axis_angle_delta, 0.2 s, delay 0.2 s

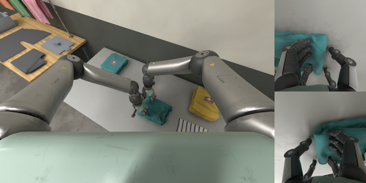R 484 -89 825, -16 -7 -99, -51 -85 14, 48, tips 0 -33 145, 23 32 147, 0 32 147, -23 32 147. L 385 -29 827, 1 -17 -98, 50 85 -14, 47, tips 0 33 145, 23 -32 147, 0 -32 147, -23 -32 147. Base. Head 0 60. Camera 123 0 1584, 49 0 -87, 0 -100 0

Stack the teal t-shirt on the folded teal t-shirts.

right position: -0.1 0.0 -0.4; rotation: -0.64 0.64 0.42 0.1; gripper: 4.8; thumb: 0.0 0.0 0.0; index: 0.0 0.0 -0.1; middle: 0.0 0.0 -0.1; ring: 0.0 0.0 -0.1
left position: 0.0 -0.1 -0.3; gripper: 4.8; thumb: 0.0 0.0 0.0; index: 0.0 0.0 0.0; middle: 0.0 0.0 0.0; ring: 0.0 0.0 0.0
base: 0.0 0.0 0.0
head: 0.1 -0.1
